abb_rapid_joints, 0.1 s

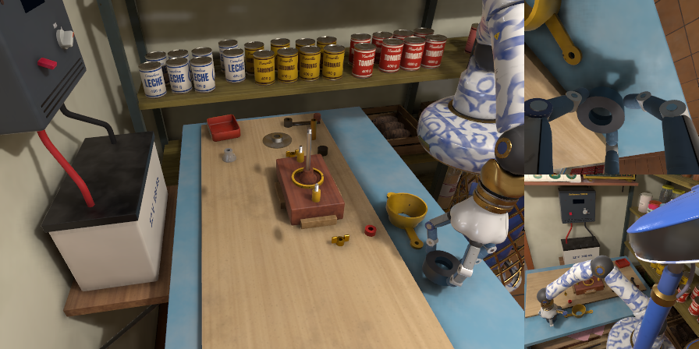R joints -41 47 24 90 -37 46 -36, 380 436 38, 17 0 -99, -49 87 -9, 57, tips 0 -41 146, 22 13 143, -36 21 146. Torso joints 554. Base. Camera 771 828 593, -9 -80 -60, -99 14 -5
MoveAbsJ [-41.3,47.1,23.8,90.3,-36.7,46.0,-36.5], vmax, fine, tool0;
g_MoveTo 56.6;
Set_thumb [0.0,-41.2,146.4];
Set_index [22.3,13.1,143.1];
Set_middle [-36.0,21.4,146.3];
Set_torso [554.4];
Set_base [0.0,0.0,0.0];

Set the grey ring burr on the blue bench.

MoveAbsJ [-41.8,48.2,23.1,90.6,-37.5,44.4,-35.6], vmax, fine, tool0;
g_MoveTo 41.5;
Set_thumb [0.0,-25.0,142.5];
Set_index [22.2,13.1,143.2];
Set_middle [-21.1,1.0,139.4];
